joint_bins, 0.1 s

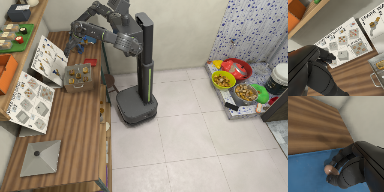R joints 91 82 -123 81 51 -51 92, 440 -637 40, 0 0 -100, 38 -93 0, 15, tips 12 26 105, 20 54 105, 6 53 106, -8 34 53, -18 33 47. L joints 151 39 -122 108 104 -70 62, 488 140 436, 0 0 -100, -100 0 0, 81, tips 13 10 103, 18 -89 104, 3 -90 105, -11 -90 102, -24 -88 86. Torso joints 740. Base. Camera 476 1242 1266, -25 -55 -80, -91 42 0

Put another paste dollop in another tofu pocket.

132 128 133 140 126 118 128 0 128 128 128 128 128 128 128 128 128 128 128 128 128 128 128 128 128 128 128 128 128 128 255 128 128 128 128 128 128 128 128 128 128 128 128 128 128 128 128 128 128 128
